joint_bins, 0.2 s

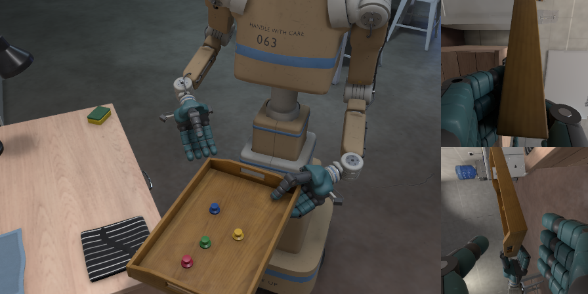R joints -43 20 119 -73 39 -92, 296 -210 162, 77 59 -24, -26 -6 -96, 85, tips 0 -57 180, 43 54 184, 14 54 184, -14 54 184, -43 54 184. L joints -22 2 98 96 -50 78, 411 101 114, 72 -69 -11, 9 -7 99, 5, tips 0 14 178, 43 -17 184, 14 -17 184, -14 -16 184, -43 -16 184. Torso joints 470. Camera 1359 293 1035, -74 -30 -61, -37 93 0

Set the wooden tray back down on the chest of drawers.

126 121 118 141 137 88 140 128 128 128 128 128 128 128 128 128 128 128 128 128 128 128 128 128 128 128 128 128 0 128 128 128 128 128 128 128 128 128 128 128 128 128 128 128 128
